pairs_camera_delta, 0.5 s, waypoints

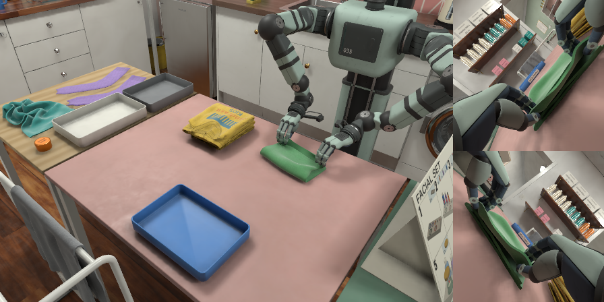R 211 -33 1237, -31 95 6, -41 -8 -91, 10, tips 13 29 104, 17 51 105, 3 51 106, -11 51 102. L 313 32 1151, -43 85 30, 71 12 69, 8, tips 13 -30 104, 18 -50 106, 3 -50 105, -10 -50 102. Base. Camera 1534, 0 -81 -59

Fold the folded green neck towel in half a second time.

R: position x=+12 y=-7 z=+8 rotation rx=+3.9 ry=+1.2 rz=-1.5 grip=+11 thumb thumb_x=+0 thumb_y=-8 thumb_z=+1 index index_x=+0 index_y=+5 index_z=+1 middle middle_x=+0 middle_y=+6 middle_z=+0 ring ring_x=+0 ring_y=+7 ring_z=+0 | L: position x=+8 y=-10 z=+4 rotation rx=+1.8 ry=+1.8 rz=-2.4 grip=+13 thumb thumb_x=-1 thumb_y=+8 thumb_z=+0 index index_x=+0 index_y=-7 index_z=-1 middle middle_x=+0 middle_y=-7 middle_z=+0 ring ring_x=+0 ring_y=-8 ring_z=+0
